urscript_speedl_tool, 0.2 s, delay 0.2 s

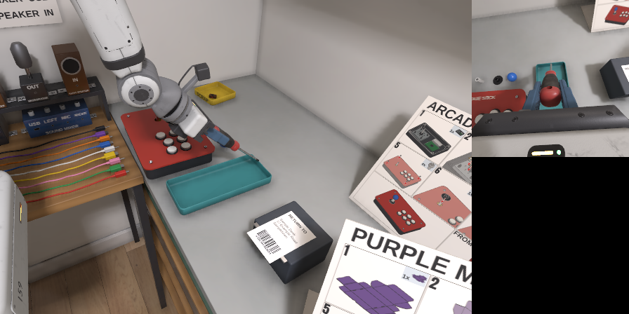R -17 389 551, 62 70 34, 48 0 -88, 31. Base. Camera 554, 4 63 77, 100 -6 0

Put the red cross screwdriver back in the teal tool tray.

speedl(in_tool([-0.067, -0.002, 0.032, 0.00, 0.00, 0.00]), a=5)
rq_move(190)
set_base([0.000, 0.000, 0.00])
